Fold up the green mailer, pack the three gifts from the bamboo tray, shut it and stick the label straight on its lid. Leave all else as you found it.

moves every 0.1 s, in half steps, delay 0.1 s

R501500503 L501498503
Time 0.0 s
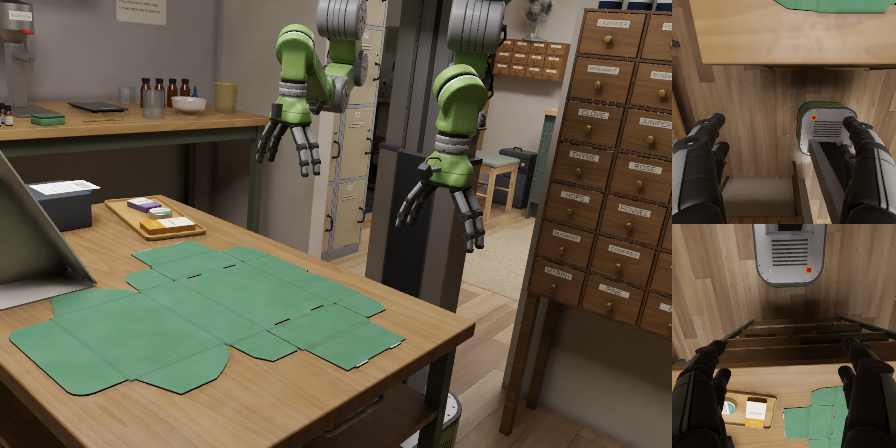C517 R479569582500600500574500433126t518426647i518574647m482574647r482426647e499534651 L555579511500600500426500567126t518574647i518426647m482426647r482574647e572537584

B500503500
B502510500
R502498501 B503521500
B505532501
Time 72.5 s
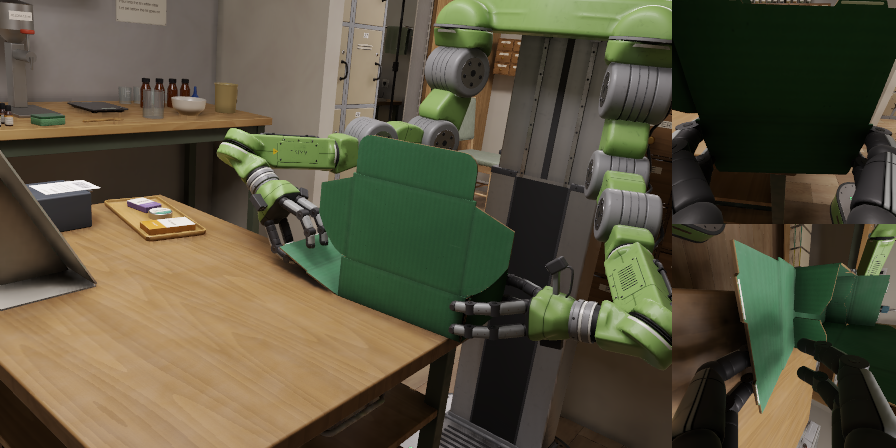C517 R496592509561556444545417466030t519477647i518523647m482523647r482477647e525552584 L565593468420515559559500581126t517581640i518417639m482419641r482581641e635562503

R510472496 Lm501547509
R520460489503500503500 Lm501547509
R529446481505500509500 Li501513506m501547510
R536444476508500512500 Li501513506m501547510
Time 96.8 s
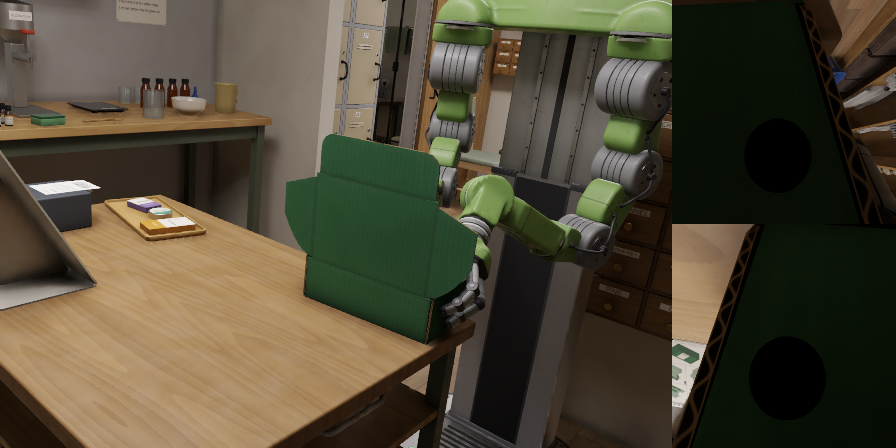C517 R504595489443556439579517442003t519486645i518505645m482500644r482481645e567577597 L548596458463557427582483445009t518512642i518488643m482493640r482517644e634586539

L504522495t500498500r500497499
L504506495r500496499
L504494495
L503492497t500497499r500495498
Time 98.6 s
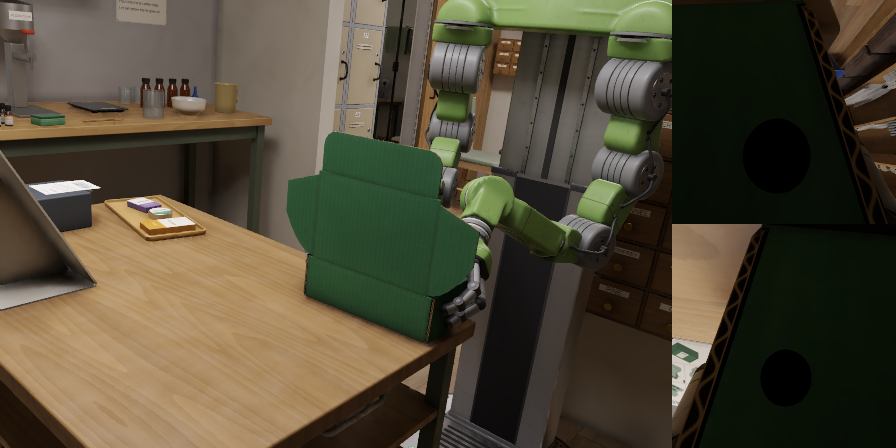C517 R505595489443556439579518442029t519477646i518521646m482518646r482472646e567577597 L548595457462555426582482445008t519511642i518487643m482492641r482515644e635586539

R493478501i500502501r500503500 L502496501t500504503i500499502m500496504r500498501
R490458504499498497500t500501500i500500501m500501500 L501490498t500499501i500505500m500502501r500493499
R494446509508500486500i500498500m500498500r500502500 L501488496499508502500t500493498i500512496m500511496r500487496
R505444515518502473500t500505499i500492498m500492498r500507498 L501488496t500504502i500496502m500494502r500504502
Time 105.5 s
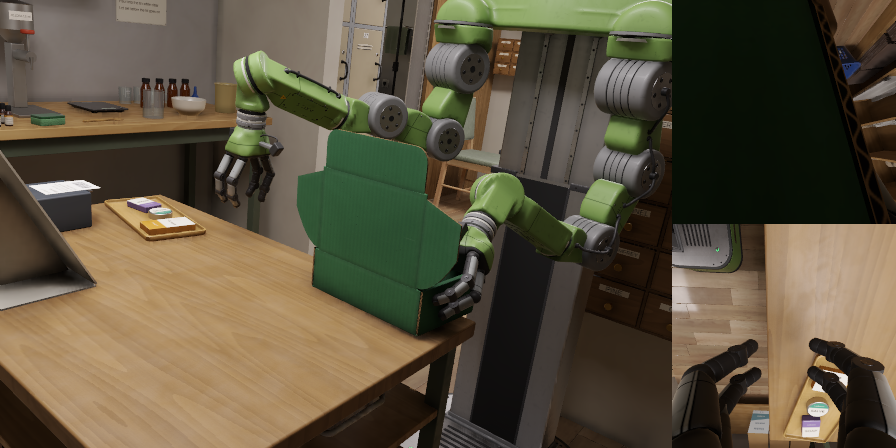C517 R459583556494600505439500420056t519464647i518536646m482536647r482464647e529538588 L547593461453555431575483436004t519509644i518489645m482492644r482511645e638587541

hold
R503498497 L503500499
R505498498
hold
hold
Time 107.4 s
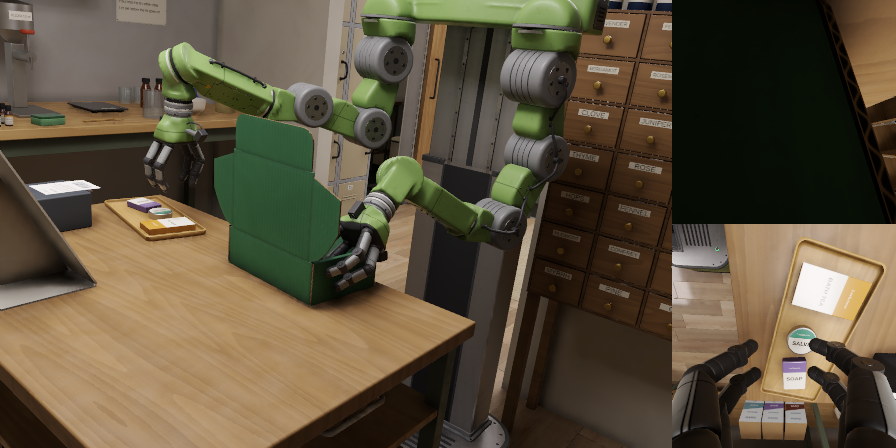C517 R415583575494600505440500420056t519464647i518536646m482536647r482464647e485538608 L503593481454555430576483437004t519509644i518489645m482491644r482511645e594587562

B511461501
B508473501
B505484500
hold
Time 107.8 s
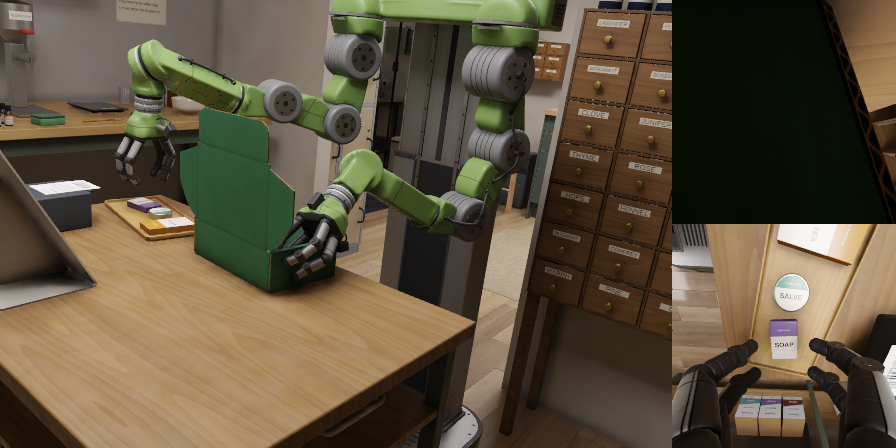C517 R398583582494600505440500420056t519464647i518536646m482536647r482464647e469538615 L487593488454555430576483437004t519509644i518489645m482491644r482511645e578587569

L507500499
hold
hold
hold
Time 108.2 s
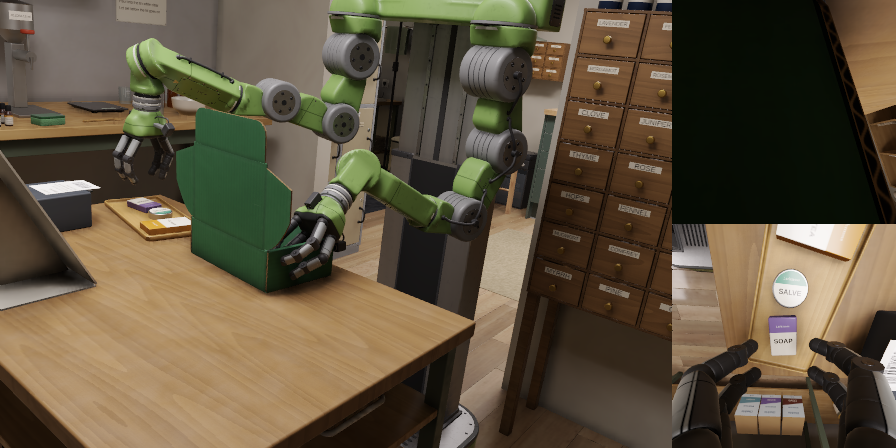C517 R399582582494600505441500420056t519464647i518536646m482536647r482464647e468538616 L488593488454555430576483437004t519509644i518489645m482492644r482511645e577587570

Lt500487493i500522489m500518491r500477487
L502498501500500500500t500495498i500510497m500508497r500490496
Lt500501500i500500501m500499500r500500501
L504498500t500501500i500499500r500501500
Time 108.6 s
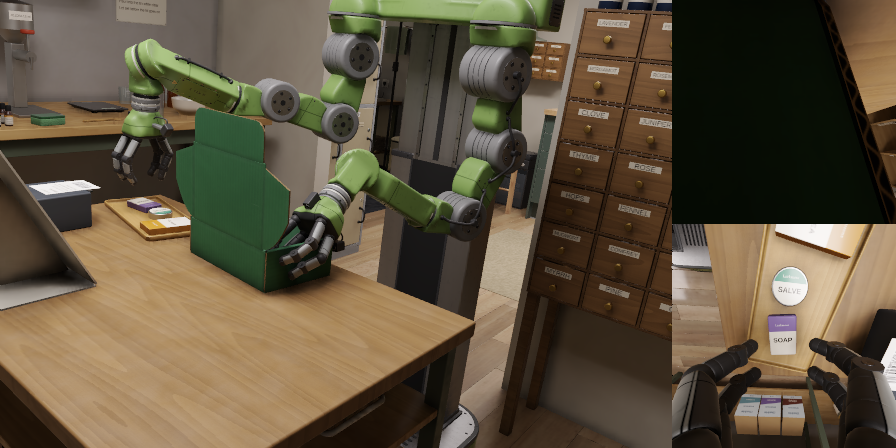C517 R398583583494600505440500420056t519464647i518536646m482536647r482464647e468538616 L487593489454555430576483437005t519509644i518489645m482491644r482512645e577587570

Lt500501499i500499499m500499499r500501499
Lt500502500i500498499m500498500r500501499
Lt500504500i500496500m500495500r500504500
Lt500510502i500490501m500490502r500509501
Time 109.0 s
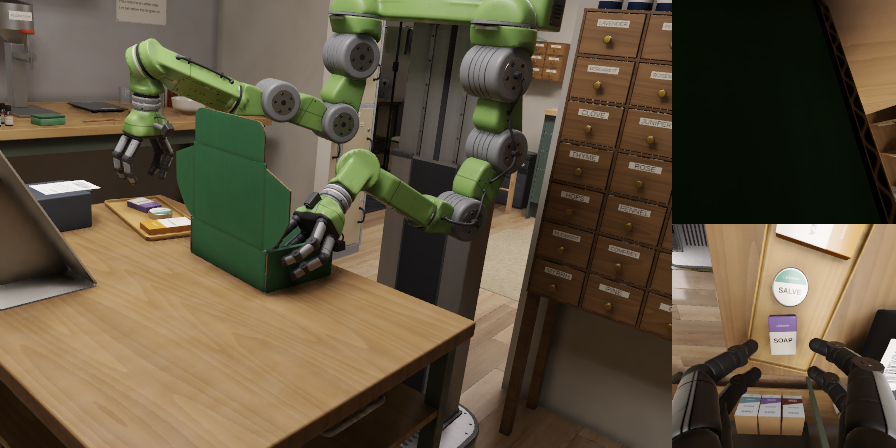C517 R398583583494600505440500420056t519464647i518536646m482536647r482464647e468538616 L487593488454555430576483437010t519512644i518486645m482489644r482514645e577587570

Lt500509502m500490502r500509501
Lt500507502i500494501m500492502r500506501
hold
hold
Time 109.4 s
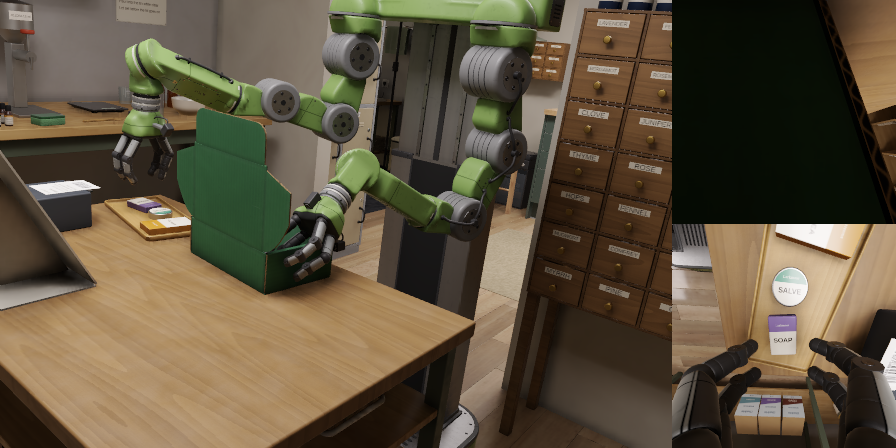C517 R398583583494600505440500420056t519464647i518536646m482536647r482464647e468538616 L487593488454555430576483437028t519522646i518477646m482479646r482523646e577587570

L502498501t500501500i500499500
L504480500505508498500t500501500m500499500
L504458500513518494500t500499500i500501500m500501500r500499500
L509440506529514488500t500496499i500504499m500504499r500496499
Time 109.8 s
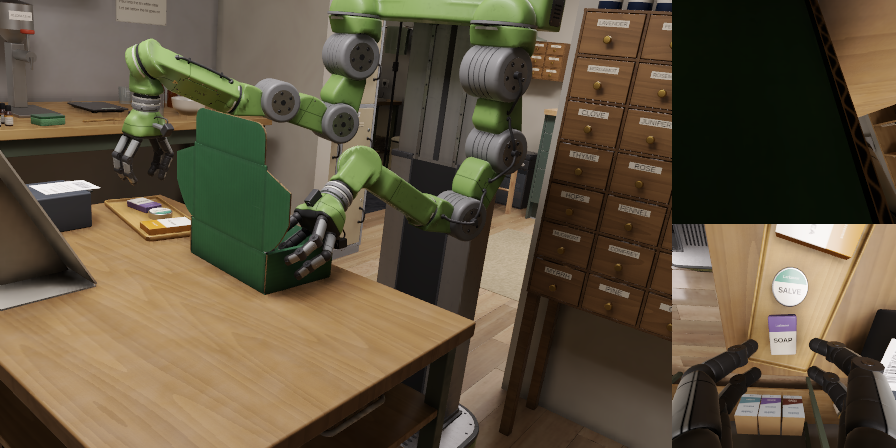C517 R398583583494600505440500420056t519464647i518536646m482536647r482464647e468538616 L487591488452557433573484434031t519523647i518476646m482477646r482523646e577587569

L516436513542504480500t500499500i500501500m500501500r500499500
L521432517550498477500t500498500i500502500m500503500r500497500
L523434518553496476500t500494498i500509497m500509497r500491497
L517454511537496483500t500497500i500502500m500502500r500498500
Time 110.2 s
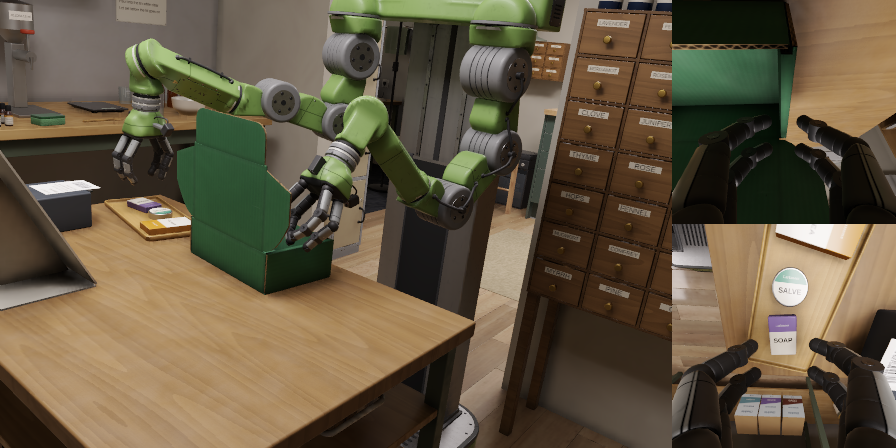C517 R398583583494600505440500420056t519464647i518536646m482536647r482464647e468538616 L490579492459579455570496428026t519521646i518479646m482480646r482520646e566578560

L508480501517498490500t500498500i500503500m500503500r500497500
L501498498t500493498i500510497m500510497r500490497
L497502497t500498501i500501501m500501501r500499501
L497502497t500498501i500501502m500501502r500499502
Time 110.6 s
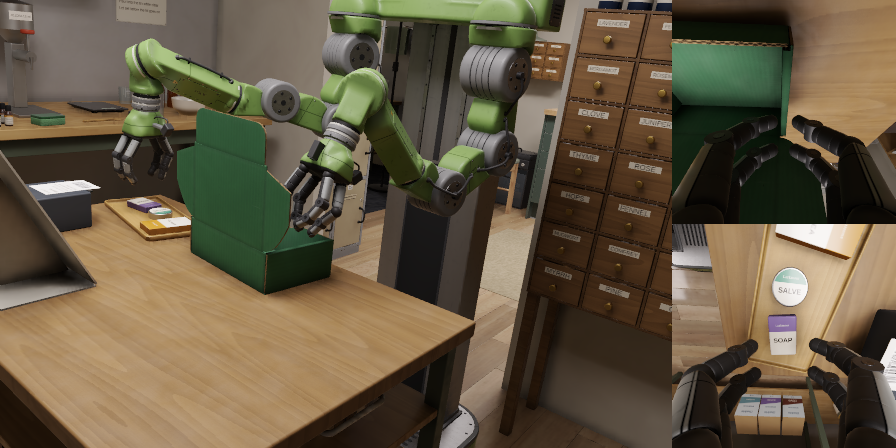C517 R398583583494600505440500420056t519464647i518536646m482536647r482464647e468538616 L491575492465587465570500429011t519514645i518487644m482488644r482512644e560569553

L497504497t500499502i500499503m500500503r500500503
L497502497t500496501i500503501m500503501r500497501
L497504497t500495500i500505500m500505500r500495500
L499508497t500494500i500506500m500506500r500494500
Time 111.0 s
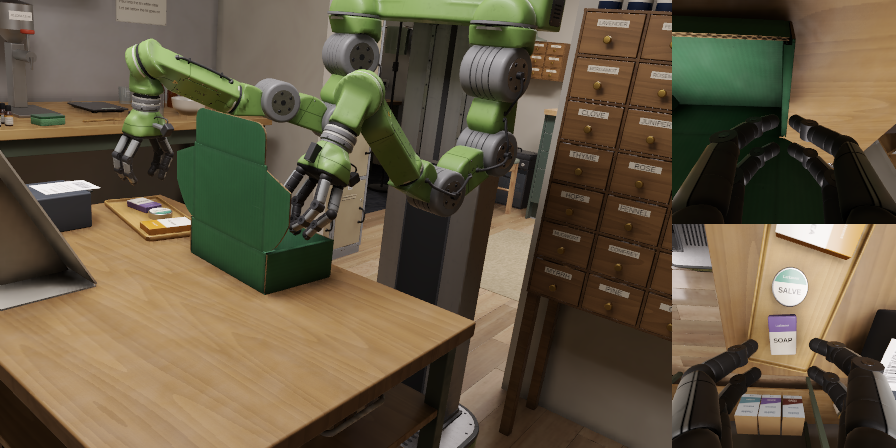C517 R398583583494600505440500420056t519464647i518536646m482536647r482464647e468538616 L490576492465587465570500429008t519512647i518487647m482488647r482512647e559569553

L501516498t500494500i500505500m500506500r500494500
L502522501t500495500i500506500m500505500r500495500
L504524501t500495498i500507497m500507497r500493497
L504524501t500489494i500517491m500517491r500483491
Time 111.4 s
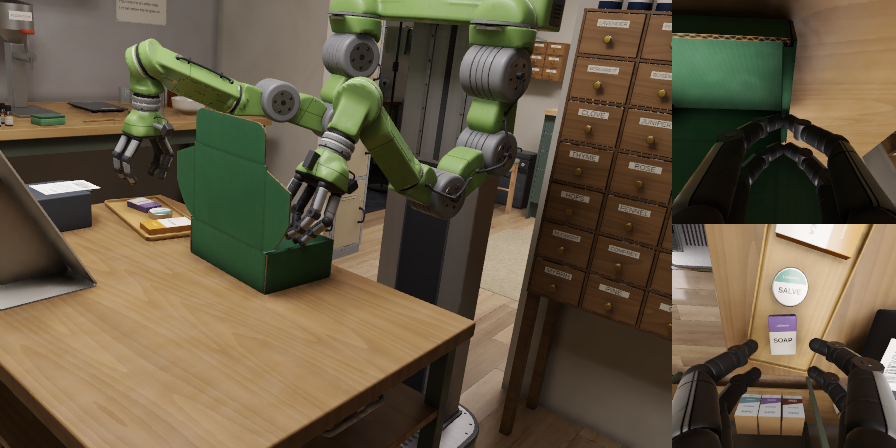C517 R398583583494600505440500420056t519464647i518536646m482536647r482464647e468538616 L490580491465587465570500429000t519506647i518492647m482493647r482507647e559571553

L504524501t500491496i500513494m500513494r500487494
L502524501t500489495i500518492m500518492r500482492
Lt501482490i500528483m500528483r500472483
Lt501479488i500533480m500532479r500468479
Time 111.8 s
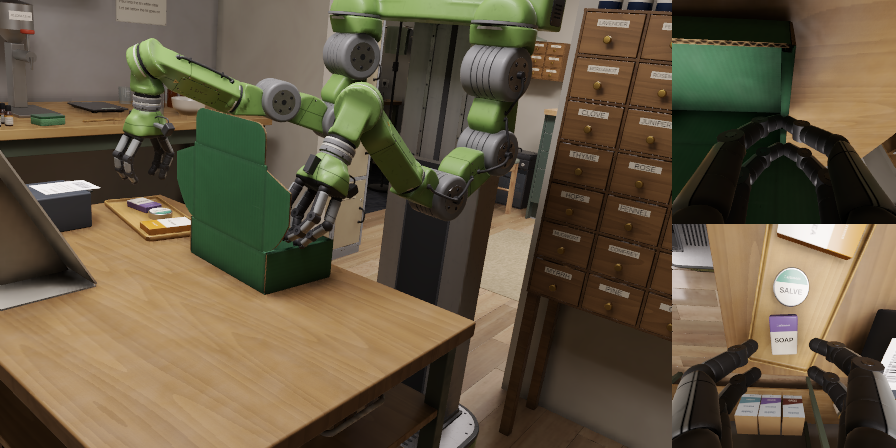C517 R398583583494600505440500420056t519464647i518536646m482536647r482464647e468538616 L490581491464586464570499429000t517504646i518493647m482495647r482505647e560572554

hold
L502506501
L502488501
R503498499 L502468501
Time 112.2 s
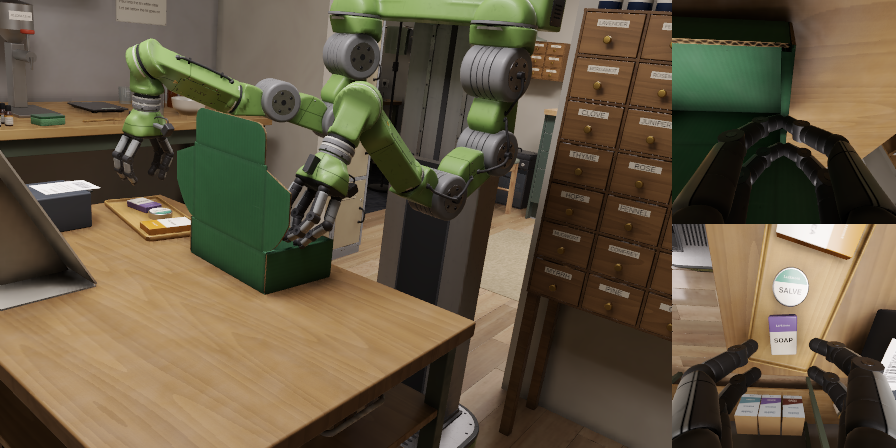C517 R398583583494600505440500420056t519464647i518536646m482536647r482464647e467538616 L490581491465587465570499429000t518504646i518494647m482495646r482505646e560572554

L502452501499500502500t501480488i500530481m500530481r500470481
L504460501t500486493i500522488m500521488r500479488
Lt500490495i500516492m500516492r500484492
hold
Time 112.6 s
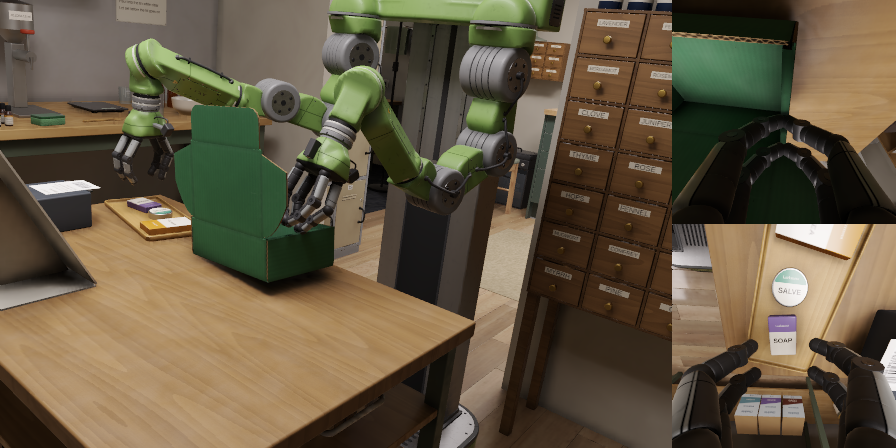C517 R398583583494600505440500420056t519464647i518536646m482536647r482464647e468538616 L490574491465587465570500429000t518504646i518494647m482495647r482505647e558568552

Lt500488494i500519490m500519490r500481490
Lt500485493i500522488m500522488r500478488
Lt500483491i500525485m500525485r500475485
R502496501 L503496503t500480489i500529482m500529482r500471482
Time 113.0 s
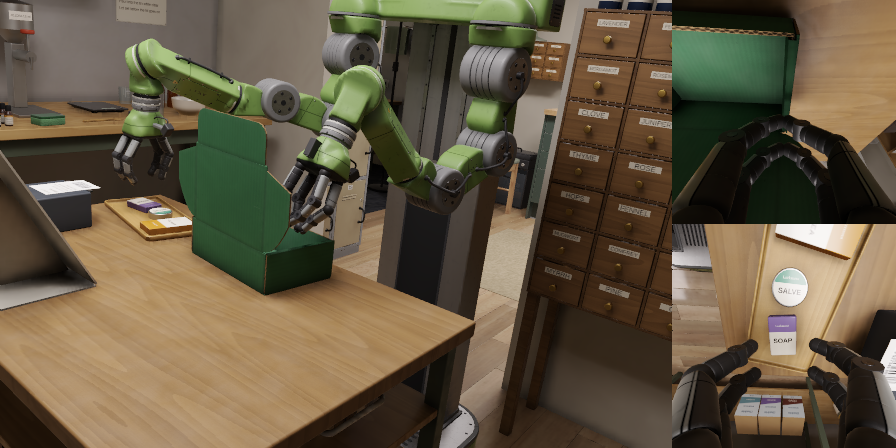C517 R398583582494600505440500420056t519464647i518536646m482536647r482464647e468538616 L490574491465587465570500429000t518504646i518494647m482495647r482505647e558568552

R504484501e498488499 L503486503t500478487i500532479m500532479r500468479e497490497
R504470501e498472499 L502470501t500480488i500529481m500529481r500471481e495476496
R502454501e496458499 L503454499t500488492i500520488m500520488r500480488e495460496
R502450501e496454499 L502448501t500495497i500510495m500510495r500490495e497454497
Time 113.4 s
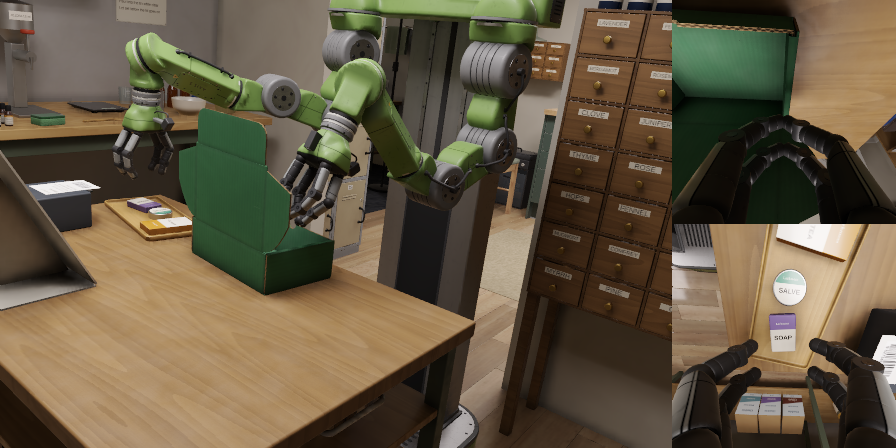C517 R398579583494600505440500420056t519464647i518536646m482536647r482464647e468535616 L490570491465587465570500429000t518504646i518494646m482495646r482505646e558566552

R502450501e496454499 L504452501t500500499i500503498m500503498r500497498e499454497
R504454501e498456499 L502454501m500503498r500497498e498456499
R504456501e498458499 L502458501e500458500
R502456501e498458499 L502456501i500503499e498458499
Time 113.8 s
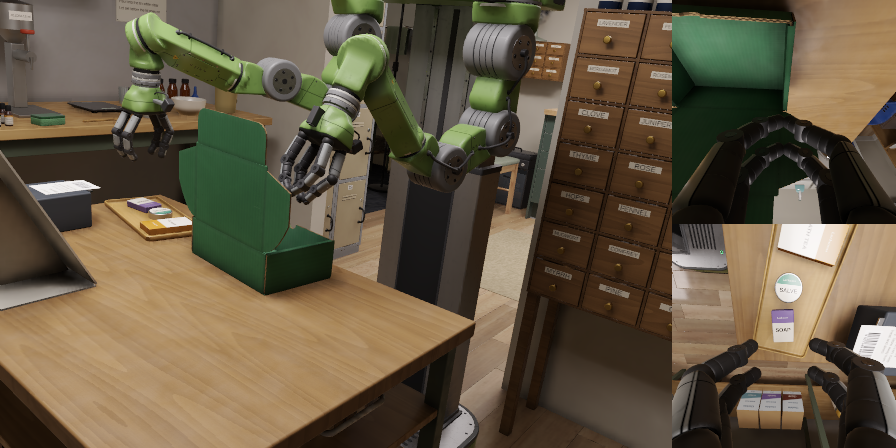C517 R398569583494600505440500420056t519464647i518536646m482536647r482464647e468526616 L490560491465587465570500429000t518506646i518493646m482494646r482506646e557556552

R502458501e496458499 L504458501e500460500
R502460501e498460499 L502460501e500460500
R504468501e498466499 L502470501e504466501
Re498482499 Lm500503498r500497498e503480503
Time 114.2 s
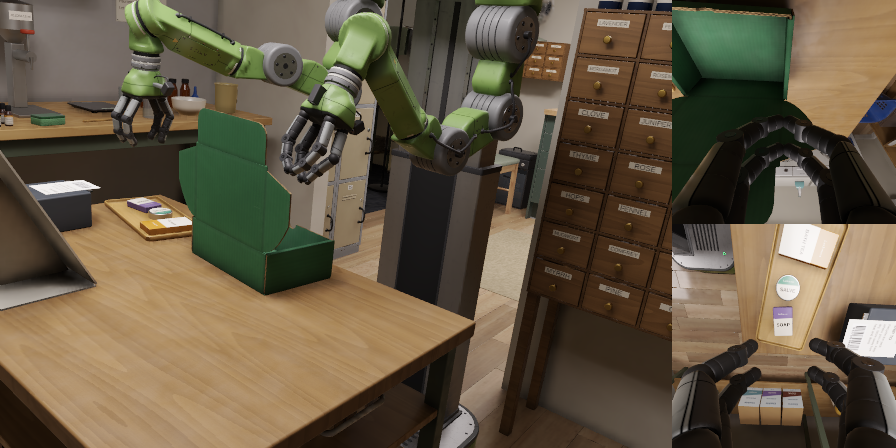C517 R398560582494600505440500420056t519464647i518536646m482536647r482464647e468517616 L490552491465587465570500429000t518506646i518493646m482494646r482506646e558547552

hold
hold
hold
hold
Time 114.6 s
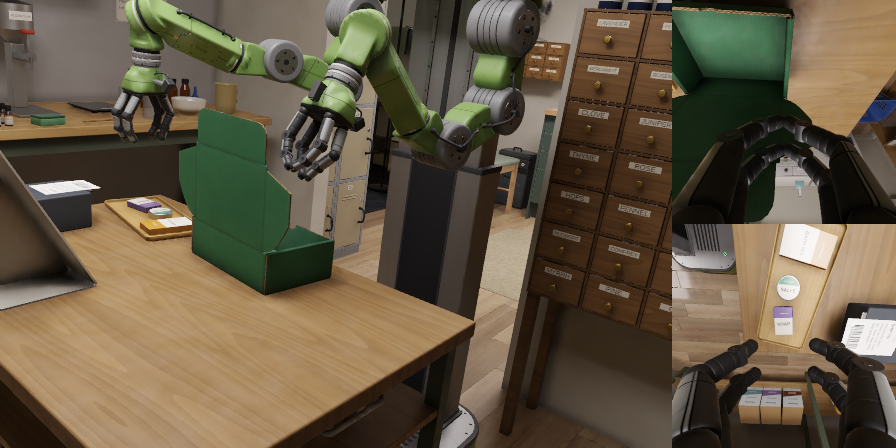C517 R398560583494600505440500420056t519464647i518536646m482536647r482464647e468515616 L490551491465587465570500429000t518506646i518493646m482494646r482507646e558545552

R504532501 L504492495517488505500
R504568500 L504486489536478508500
R504586500 L502482484546472510500t500500499i500501499m500501499r500499499
R503584497 L502484484546472508500t500505500i500497500m500496500r500504500
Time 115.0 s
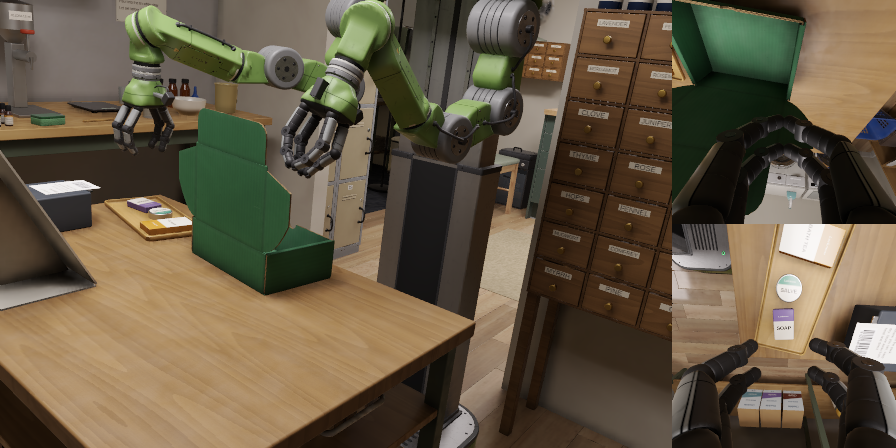C517 R398569583494600505440500420056t519464647i518536646m482536647r482464647e468519616 L490550490465590475577513437000t518506646i518493646m482494646r482507646e557541549

R504584500 L504486484546472508500t500507501i500494501m500492501r500507501
R504584500 L504486484546472510500t500507501i500494501m500492501r500508501
R504574501 L503484486546472510500m500495501r500505501
R504562501 L503484486544472509500i500497500
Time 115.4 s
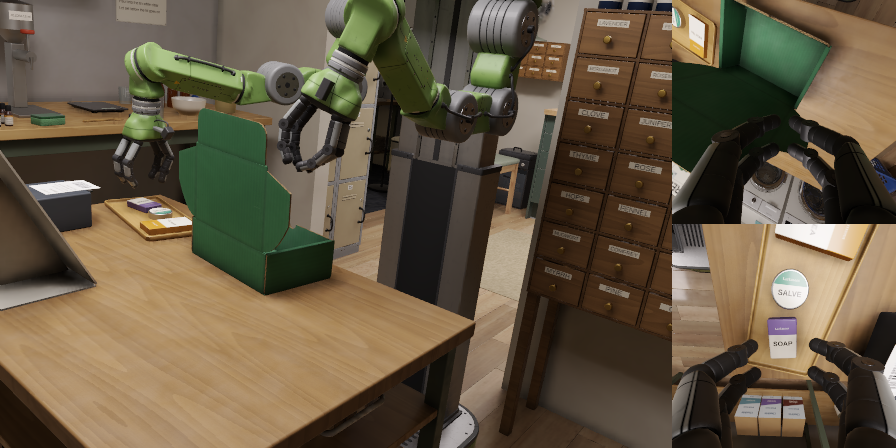C517 R398587582494600505440501420056t519464647i518536646m482536647r482464647e469527617 L490547487462592499586535462010t518513646i518488647m482486646r482514646e556529541

R504548501 L506486485544472509500i500499500
R504536501 L504488484546472510500i500499500m500499500r500501500
R504528501 L503488486546472510500
R502524501t500503500i500497500m500497500r500503500 L503486486544474509500t500501500i500498500m500499500r500501500
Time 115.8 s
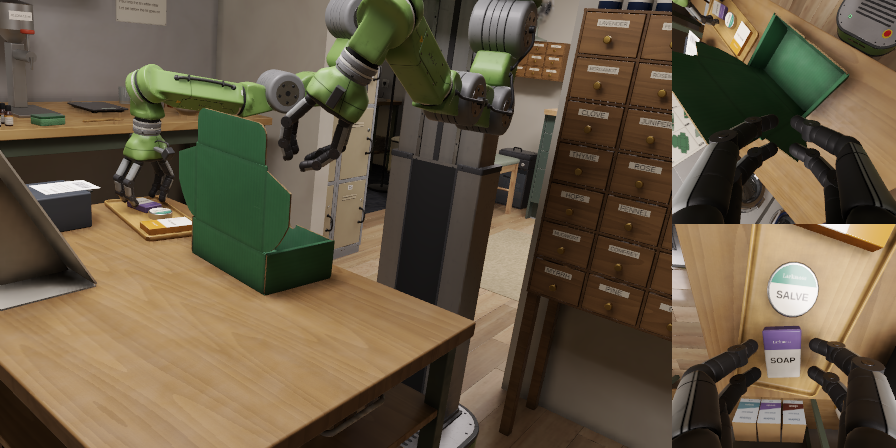C517 R399596582494600505440500420056t519464647i518536646m482536647r482464647e470532617 L490544485454587520588548494013t518514647i518486647m482485647r482515647e558520533

R502514501t500508500i500492500m500491500r500509500 L505486487544474509500i500499500
R502504501t500502500i500498500m500498500r500502500 L505488487546472510500t500502500i500498500m500499500r500501500
R504500501500498500500t500505499i500492499m500493498r500508498 L505488487546472510500t500501500i500499500e514490471
R504496501t500510498i500485498m500486497r500514497 L505488487546472510500t500501500i500498500m500499500r500501500e513496473
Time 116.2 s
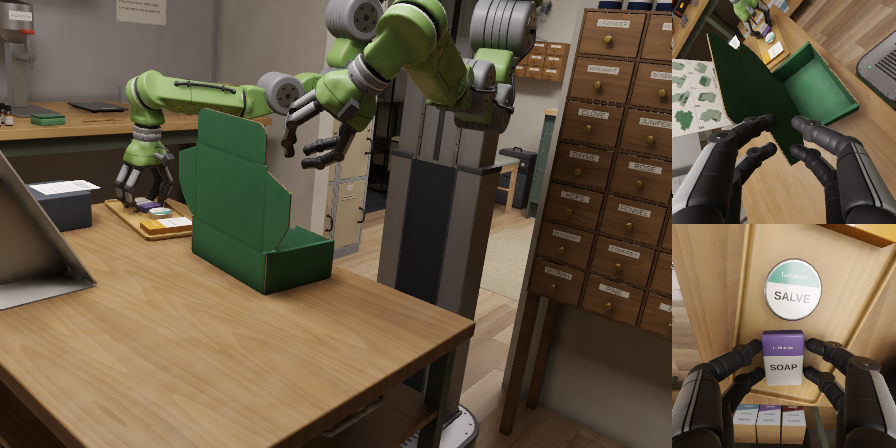C517 R398599582494600505440500420048t519469647i518532646m482531647r482469647e470534617 L490542482445576534584550522015t518516647i518485647m482484647r482516647e560514527

R501476503500500500500t500513497i500481496m500482496r500518496 L503488488544472509500m500499500r500501500e512504477
R499452502m500484496r500516496e496486499 L503488488544472509500t500502500m500498500r500502500e515510480
R501438503 L504490489544472509500e515514484
R502440501e497486497 L506490490546472510500t500502500i500498500m500498500r500502500e515516489
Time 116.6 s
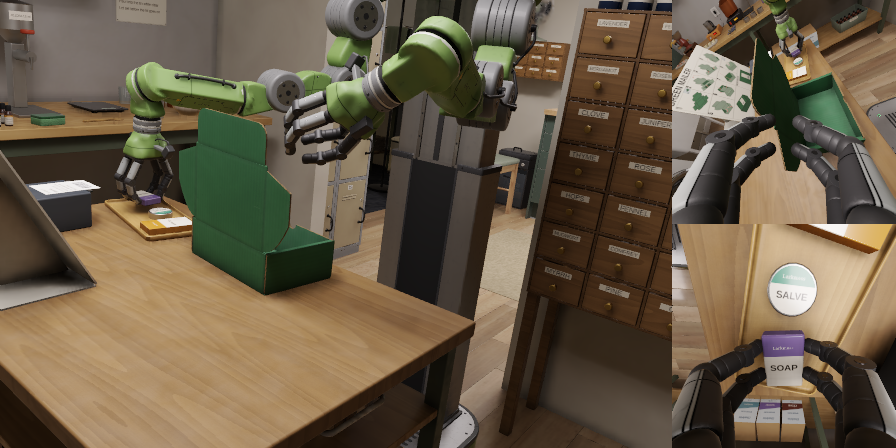C517 R398593582494600505441500419040t519472646i518528646m482528646r482472646e470532617 L490539479431557545571541557019t518517647i518483647m482483647r482517647e563514522

R502460501e495486496 L504488489546472510500e516522493
Re495492496 L504490491546472510500t500502500i500498500m500498500r500502500e516532498
L502486490544472509500e516528504
L503490493542474508500
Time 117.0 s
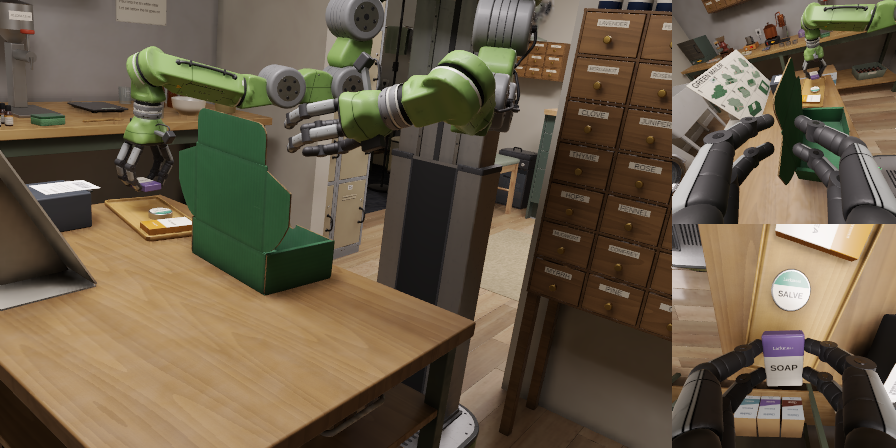C517 R399587582494600505441500419040t519472646i518528646m482528646r482472646e470529617 L490536477419537545555522581023t518519647i518481647m482481647r482519647e566519521

L503492497527482507500
hold
hold
R502498501
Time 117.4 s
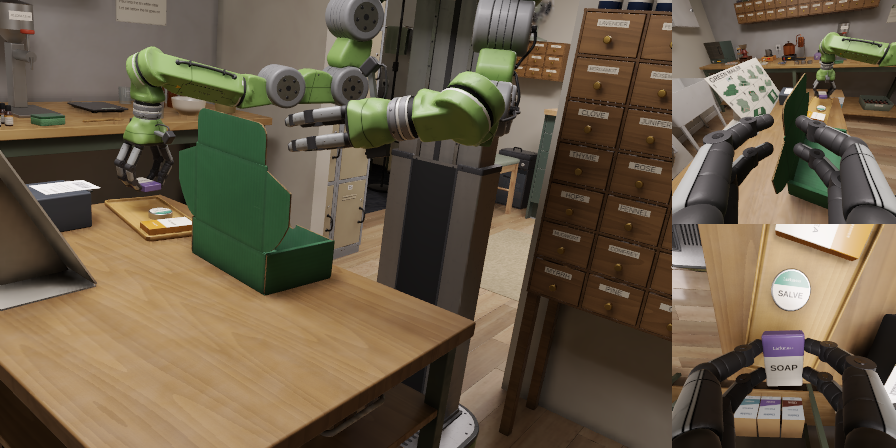C517 R399587582494600505441500419040t519472646i518528646m482528646r482472646e470529617 L490535476413527542546510588024t518520647i518480647m482480647r482520647e569522523

hold
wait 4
R538488474500478500500
R576478446500456500500
R597472431500444500500
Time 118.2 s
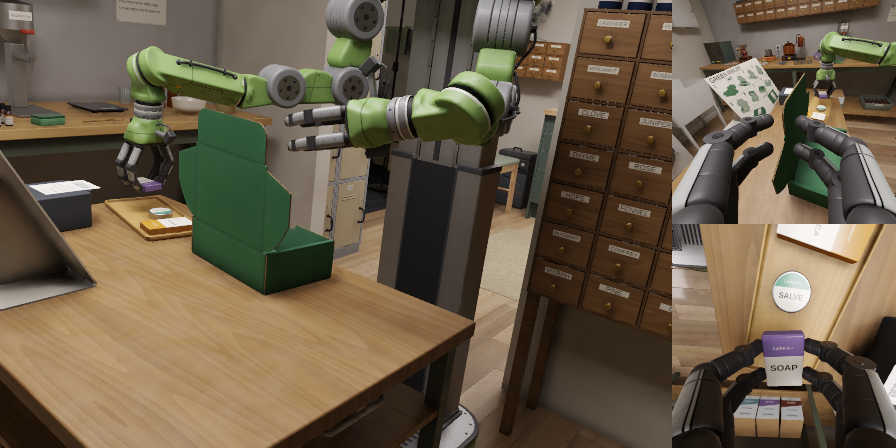C517 R401586580494600504445500417040t519472646i518528646m482528646r482472646e472529617 L490535476413528542546510588024t518520647i518480647m482480647r482520647e569522523

R597472431500444500500
R595474430500444500500
R595476430501444498500
R589478428499442497500
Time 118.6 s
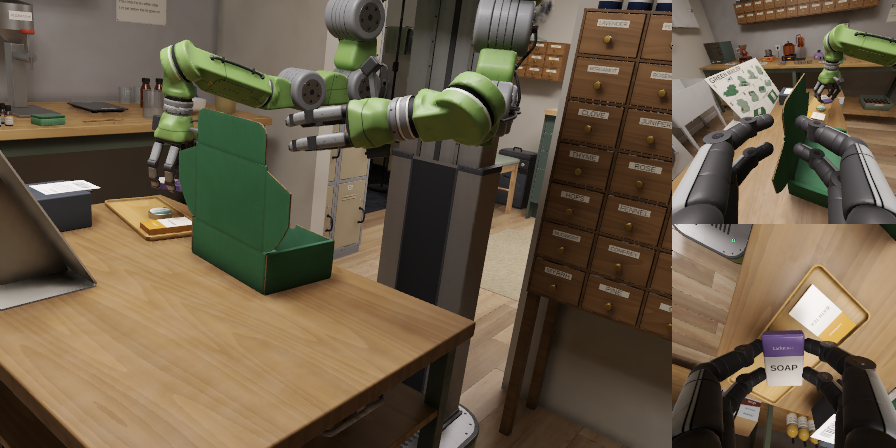C517 R420581566491600502481500402040t519472646i518528646m482528646r482472646e483530615 L490535476413527542546510588024t518520647i518480647m482480647r482520647e569522523

R586480425499444497500
R582486419501448498500
R577490415501452498500
R572496408499454497500 L501498503
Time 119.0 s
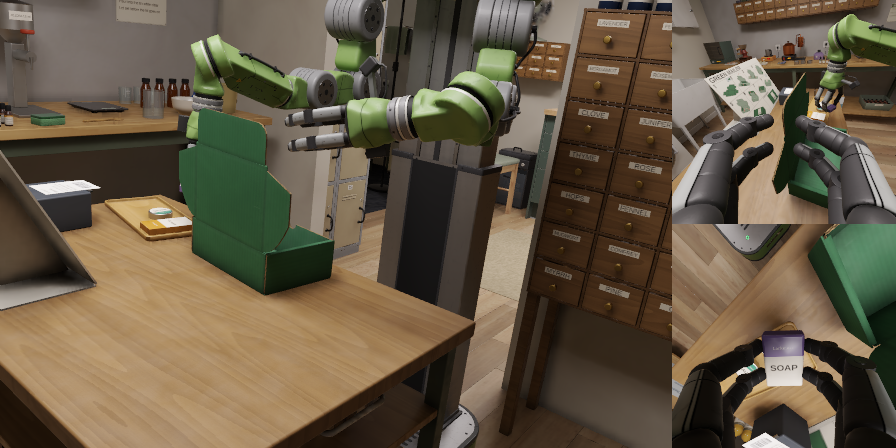C517 R438577550492600499520500402040t519472646i518528646m482528646r482472646e489529611 L490535476413527542546510588024t518520647i518480647m482480647r482520647e569522523

R567500404498456499500
R562504404498458499500
R557506407498458499500
R551514417498460499500
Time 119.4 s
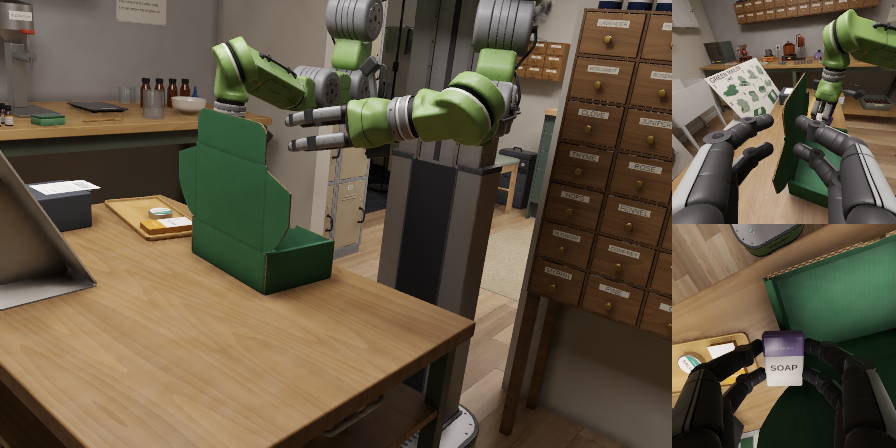C517 R452577530493600497550501413040t519472646i518528646m482528646r482472646e491527600 L490535476413527542546510588024t518520647i518480647m482480647r482520647e569522523

R542528433498466499500
R527548459498480499500
R513564479
R504572495
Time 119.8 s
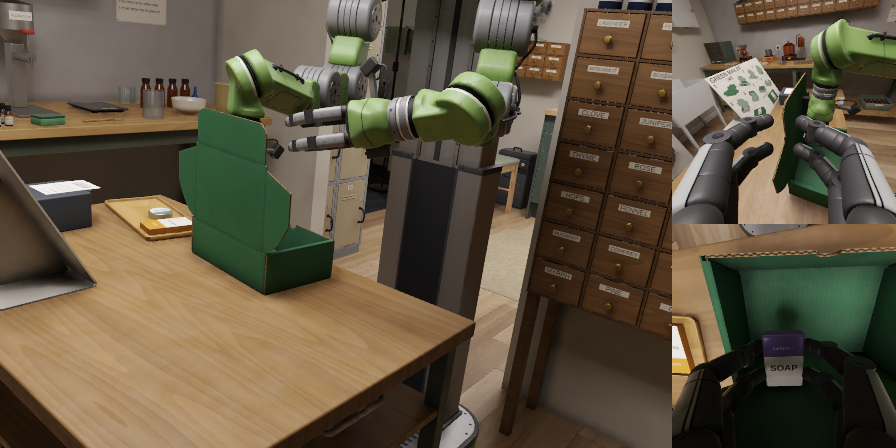C517 R461583515495600496569500427040t519472646i518528646m482528646r482472646e492527590 L490535475413527542546510588024t518520647i518480647m482480647r482520647e569522523

R499568502
R499554504
R499538504t500507498i500489497m500488497r500512497
R499518504t500502499i500496499m500496499r500504499e500518500 Le497496497
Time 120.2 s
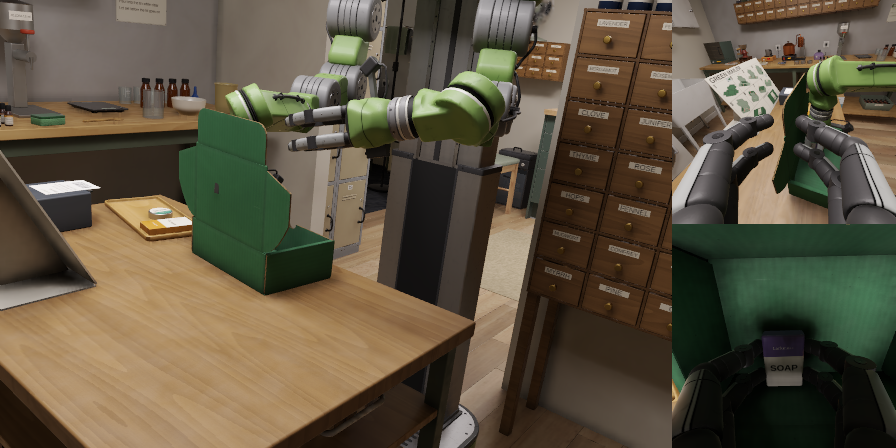C517 R461597514495600495569500427040t519472646i518528646m482528646r482472646e492533590 L490535476413527542546510588024t518520647i518480647m482480647r482520647e569522523

Rt500499500i500501500m500501500r500499500
R500500504t500499500m500501500r500499500
Rt500499500i500502500m500502500r500498500
Rt500498500i500502500m500502500r500498500
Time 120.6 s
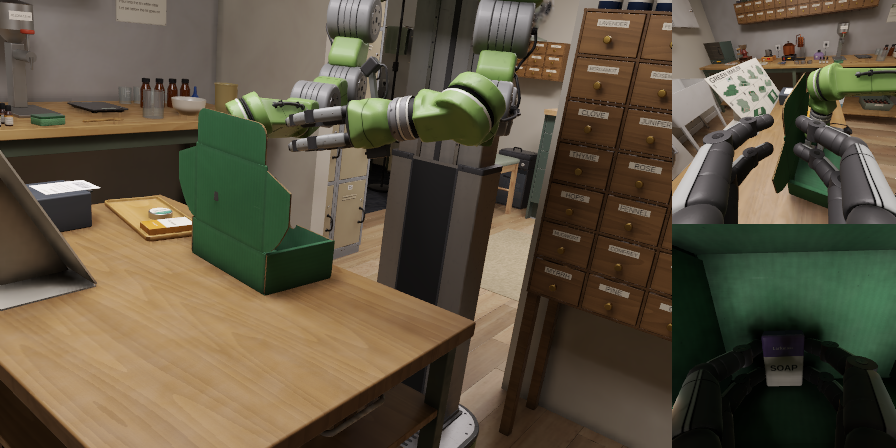C517 R461599514495600495569500427043t519470646i518529646m482530646r482470646e492535590 L490535476413527542546510588024t518520647i518480647m482480647r482520647e569522523

Rt500496500i500505500m500504500r500496500
Ri500505500r500497500
Rt500498500i500505500
Ri500504501
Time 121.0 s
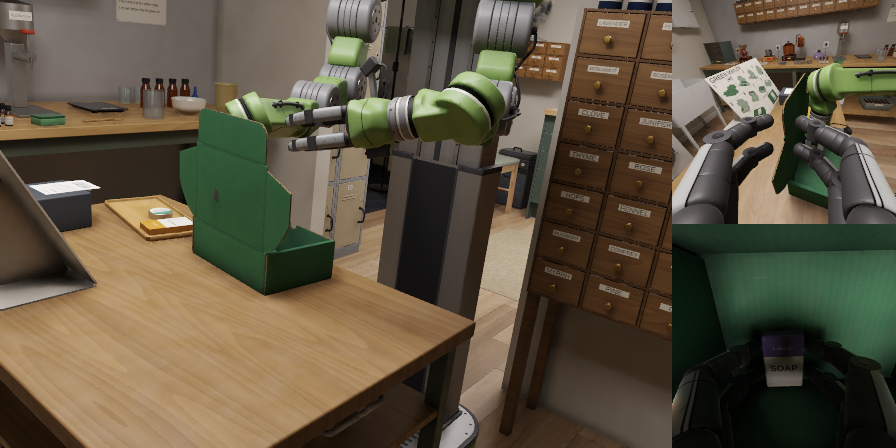C517 R461599514495600495569500427050t519466646i518532646m482533646r482467646e492535590 L490535476413527542546510588024t518520647i518480647m482480647r482520647e569522523

Ri500504501
hold
hold
R507462505
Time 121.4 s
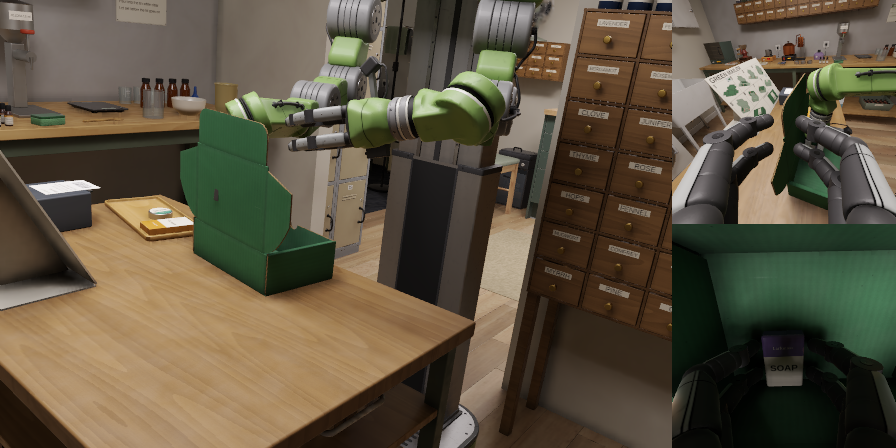C517 R461599514495600495569500427052t519466646i518535646m482533646r482467646e492535590 L490535476413527542546510588024t518520647i518480647m482480647r482520647e569522523

R510424508
R507408516i500499500m500501500r500499500
R499418530t500499500
R481436548
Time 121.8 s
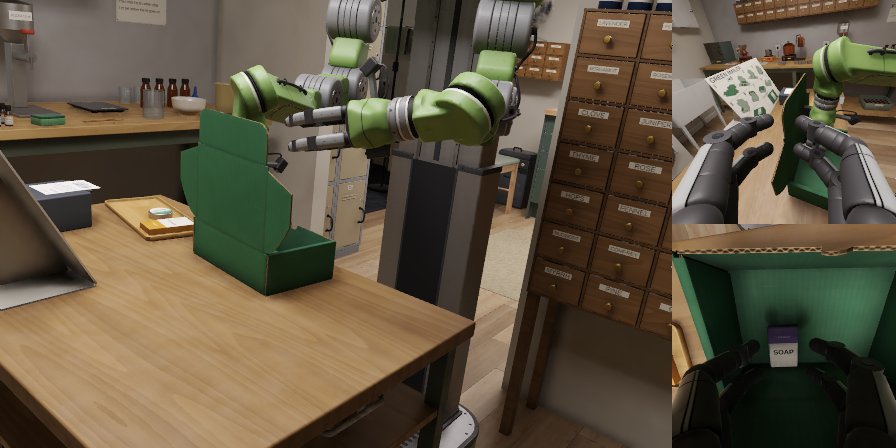C517 R463588515495600494569500427054t519466646i518536647m482534646r482466646e493531591 L490535475413527542546510588024t518520647i518480647m482480647r482520647e569522523

R463454565503502499500
R445474583
R434486594503502497500
R430492599503502497500
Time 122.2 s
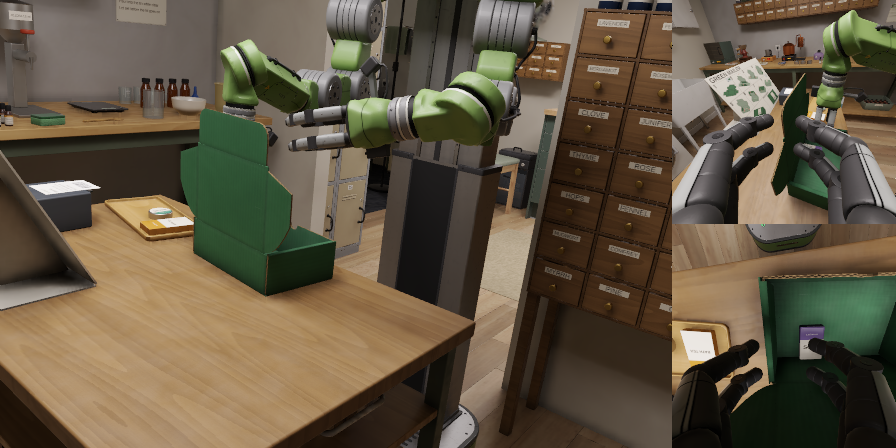C517 R455578530495600495568500427054t519465646i518535647m482534646r482466646e492529599 L490535476413527542546510588024t518520647i518480647m482480647r482520647e569522523

R430494595503504497500
R430498588503504497500
R428502583m500501500r500499500
R425508573503502499500
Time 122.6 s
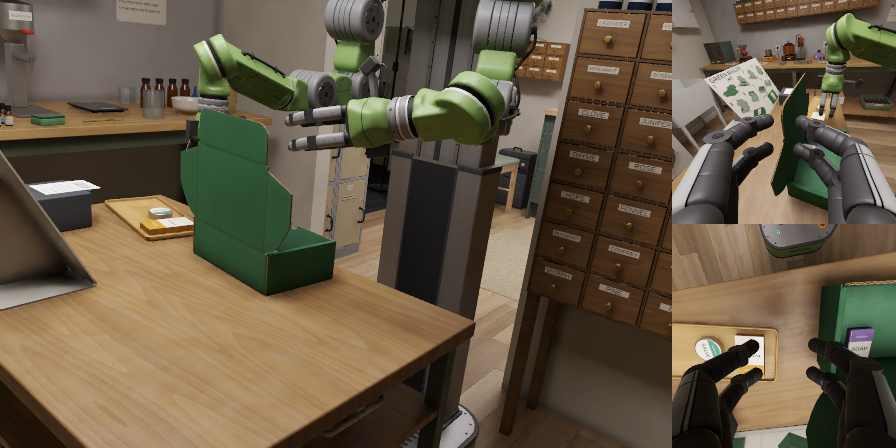C517 R440577548497600497566499425054t519465646i518535647m482534646r482466646e488530609 L490535476413527542546510588024t518520647i518480647m482480647r482520647e569522523

R424514566503502497500t500499500i500501500
R423518557505504498500
R423520553m500501501
R422522550503502499500
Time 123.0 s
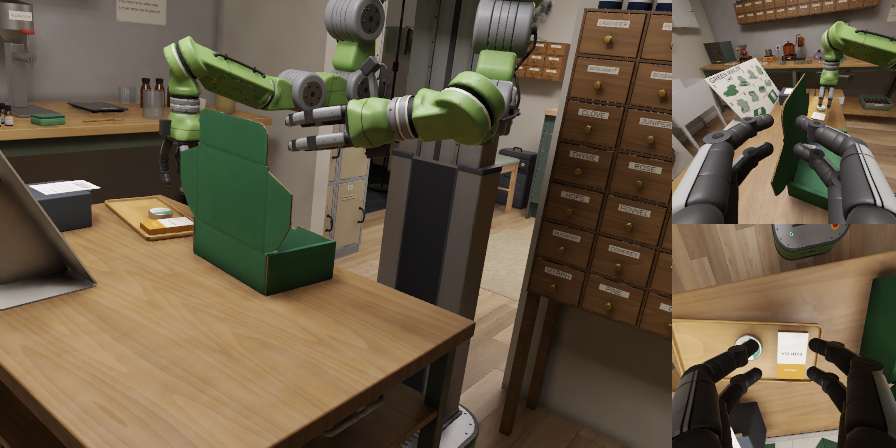C517 R424580561499600499565500424055t519465646i518536647m482535646r482465646e482531613 L490535476413527542546510588024t518520647i518480647m482480647r482520647e569522523

R427520548503502499500
R454512533
R483504515
hold
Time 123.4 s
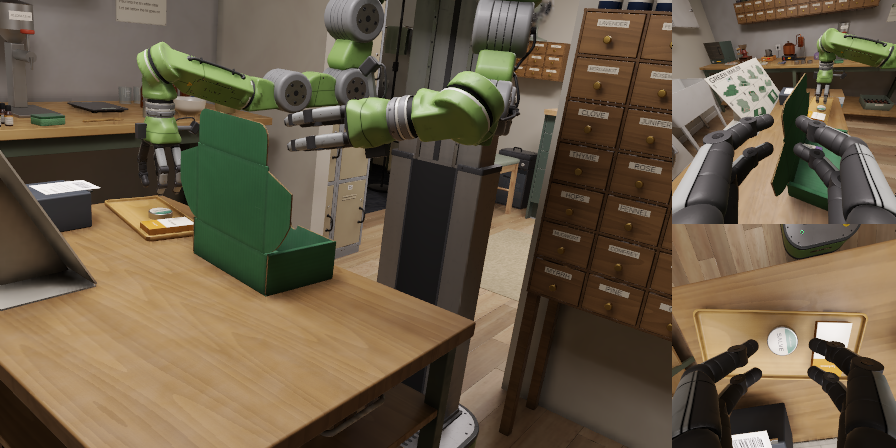C517 R411584569501600500564500423055t519464646i518536647m482536647r482465646e474531613 L490535476413528542546510588024t518520647i518480647m482480647r482520647e569522523

hold
hold
hold
R502524501500516500500
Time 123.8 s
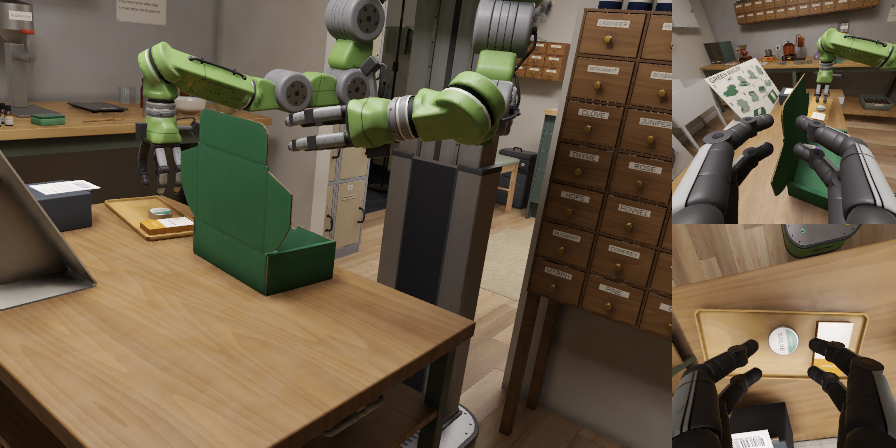C517 R412584569500600500564500423055t519464646i518536647m482536647r482465646e474532613 L490535476413527542546510588024t518520647i518480647m482480647r482520647e569522523

R501548503500530500500
R503556503500528500500
R501546503497516501500
R502542501
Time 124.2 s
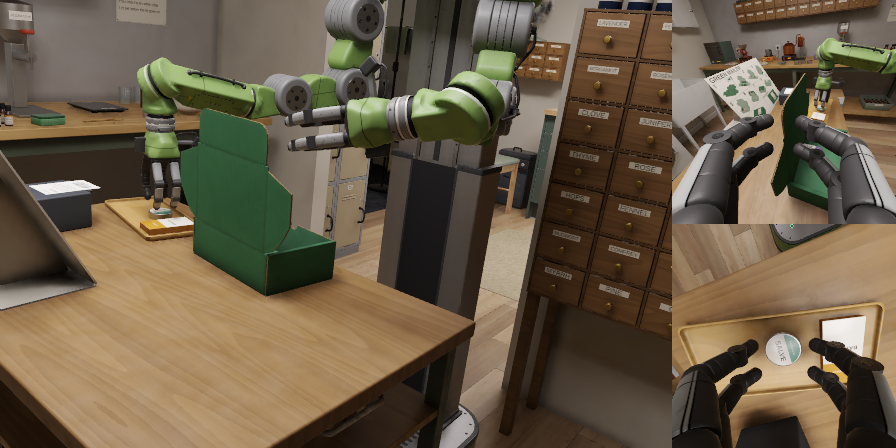C517 R412593569500600501551500414055t519464646i518536647m482536647r482465646e474534613 L490535476413528542546510588024t518520647i518480647m482480647r482520647e569522523

R501538503500502500500
R501522503
hold
hold
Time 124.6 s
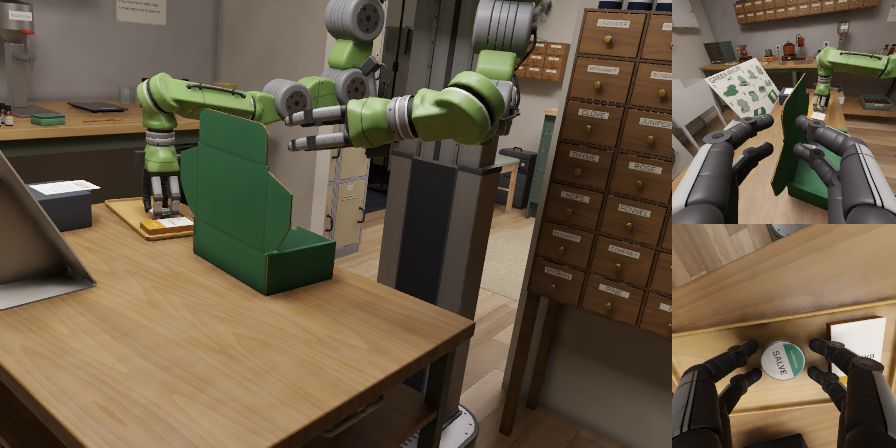C517 R412599569500600500549500413055t519464646i518536647m482536647r482465646e474537614 L490535476413527542546510588024t518520647i518480647m482480647r482520647e569522523

Rt500502501i500497500m500497500r500502501
Rt500508501i500492500m500491500r500508501
Rt500512500i500488500m500488500r500512500
R502500501t500502499i500496499m500496499r500504499
Rt500507498i500490498m500490497r500510497
